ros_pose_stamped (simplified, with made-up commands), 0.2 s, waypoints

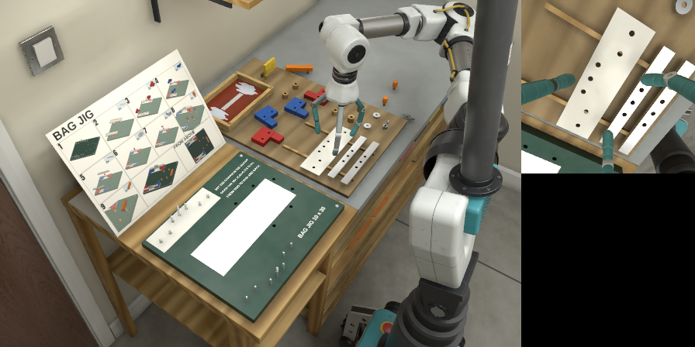R 412 -245 70, 0 0 -100, -100 8 0, 94, tips 0 -53 199, 46 27 199, -46 26 200. Base. Camera 56 705 1004, 36 -57 -73, -85 -53 -1
pose: {position: {x: 0.4119, y: -0.2446, z: 0.0700}, orientation: {x: -0.680, y: 0.734, z: 0.001, w: 0.002}}
gripper: {position: 0.0936}
thumb: {thumb_x: 0.0000, thumb_y: -0.0531, thumb_z: 0.1995}
index: {index_x: 0.0461, index_y: 0.0266, index_z: 0.1993}
middle: {middle_x: -0.0463, middle_y: 0.0265, middle_z: 0.1997}
base: {forward: 0.0000, left: 0.0000, turn_left: 0.000}

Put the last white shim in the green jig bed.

pose: {position: {x: 0.4132, y: -0.2443, z: 0.0602}, orientation: {x: -0.679, y: 0.734, z: 0.001, w: 0.002}}
gripper: {position: 0.0933}
thumb: {thumb_x: 0.0000, thumb_y: -0.0529, thumb_z: 0.1995}
index: {index_x: 0.0458, index_y: 0.0263, index_z: 0.1993}
middle: {middle_x: -0.0468, middle_y: 0.0269, middle_z: 0.1997}
